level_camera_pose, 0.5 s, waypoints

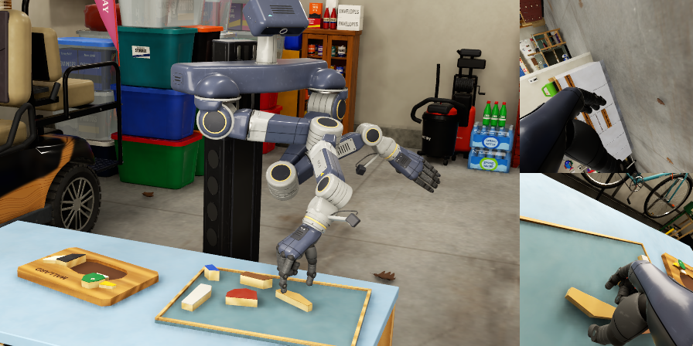R 108 650 1471, 0 100 0, -81 0 -58, 41, tips 15 9 124, 15 85 126, 6 44 74, -10 40 66, -22 39 60. L 517 541 2062, 54 50 67, -63 -29 72, 96, tips 15 12 123, 21 -106 124, 4 -106 125, -13 -107 122, -28 -104 102. Base. Camera 706, 1 25 97, 100 -3 0
R527662618500600500419500442041t500500500i500500500m500500500r500500500l500500500 L629635766554550567437471572096t500500500i500500500m500500500r500500500l500500500 B500500500

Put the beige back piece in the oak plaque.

R527663618500600500419500442033t500509500i500492500l500500499
